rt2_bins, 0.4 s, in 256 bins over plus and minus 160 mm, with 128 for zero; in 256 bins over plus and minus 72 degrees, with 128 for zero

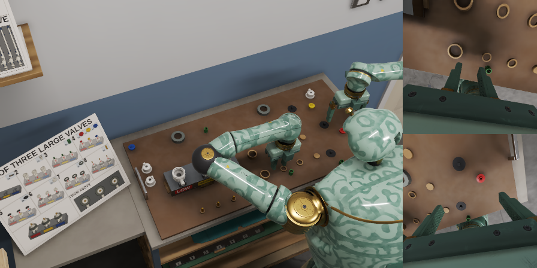R 444 -167 144, 1 0 -100, -17 -99 0, 110. L 380 138 85, 0 1 -100, 0 -100 -1, 32. Base. Camera -325 751 1348, 58 -25 -78, -40 -92 1

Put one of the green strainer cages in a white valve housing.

0 128 128 128 128 128 128 0 117 94 117 128 128 123 181 128 128 128
